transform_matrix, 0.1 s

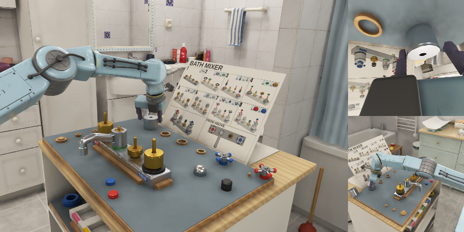R 794 204 859, 29 17 -94, -50 87 0, 70. Base. Camera 188 -541 1179, 64 70 -30, 75 -66 4
matrix: -0.814 -0.501 0.294 0.794 -0.471 0.865 0.171 0.204 -0.340 0.000 -0.940 0.859; gripper: 0.070
base: 0.000 0.000 0.000

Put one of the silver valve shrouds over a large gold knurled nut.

matrix: -0.810 -0.509 0.293 0.793 -0.478 0.861 0.173 0.206 -0.340 0.000 -0.940 0.851; gripper: 0.030
